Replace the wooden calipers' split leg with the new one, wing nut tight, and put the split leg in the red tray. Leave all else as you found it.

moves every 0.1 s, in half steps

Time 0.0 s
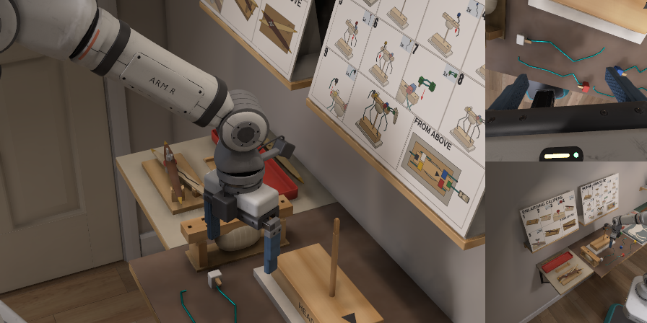C533 R495700496499600500571500430110e418592480

hold
B502500504
B507500513
B515500528
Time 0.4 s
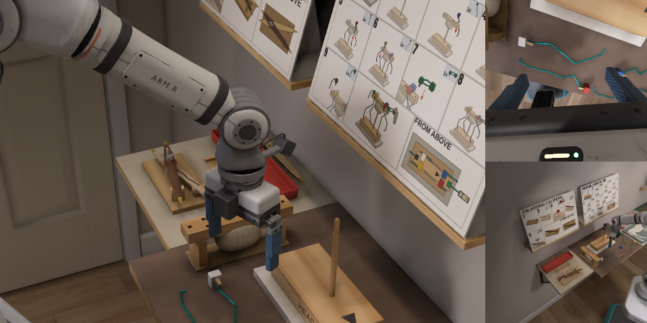C533 R496700498500600500572501431110e419592481

R501502504 B522501545
B528501561
R499500502 B534502576
B539504589
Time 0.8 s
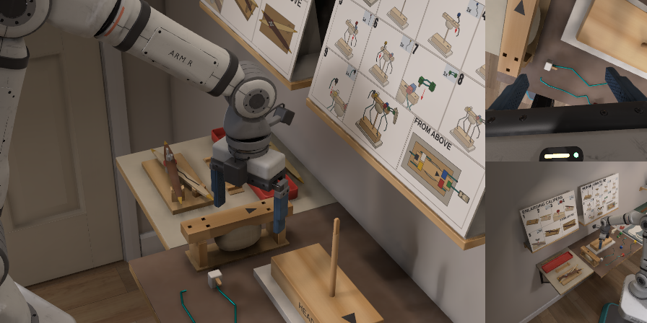C533 R498700523499600500580501440110e424592494

R499500504 B542504596
R500500500 B544505604
B546509605
B544507603
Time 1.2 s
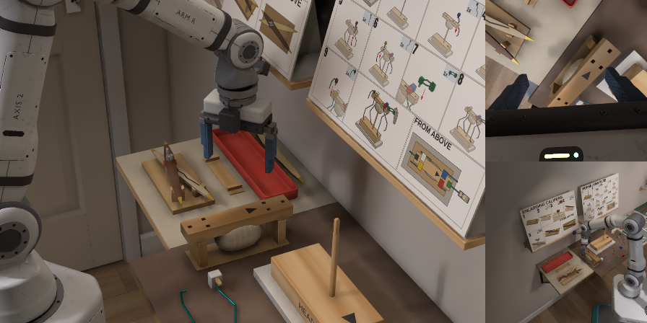C533 R493700566500600499592500461110e427592518

B539507596
B538512573
B531514556
R502500499 B522512545
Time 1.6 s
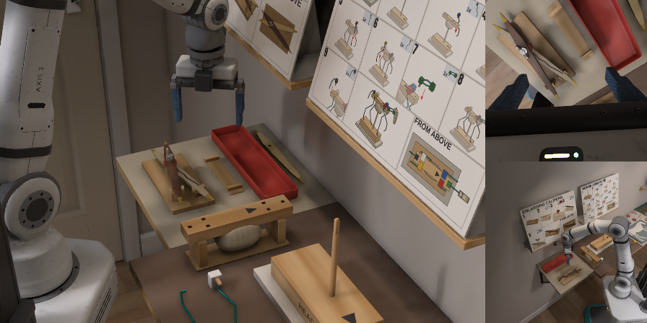C533 R480700601500600499599500485110e427592540

R508496485 B518516520
R497500503 B512518507
R500500500
hold
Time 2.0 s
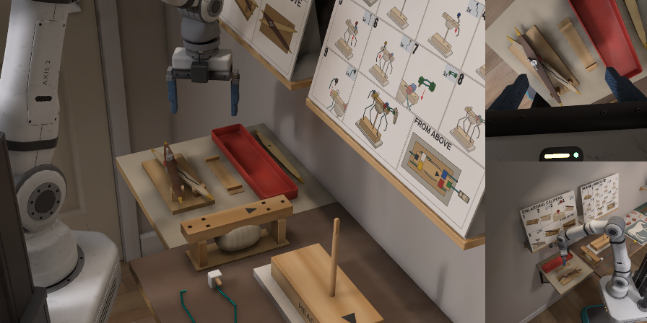C533 R478700607499600500599501488110e426592547

R499498496
hold
hold
hold
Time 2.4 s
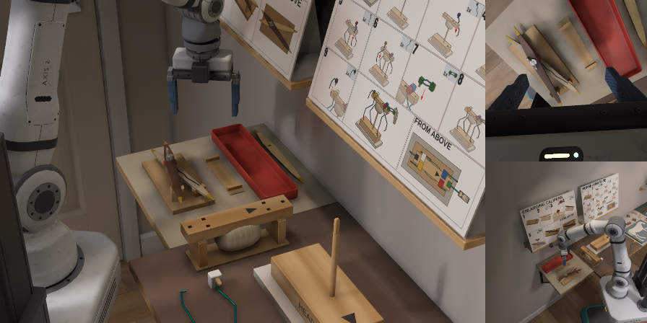C533 R478700607499600500599500487110e426592547

hold
hold
R498502501500500500460 B500500500
R488510503500502500460
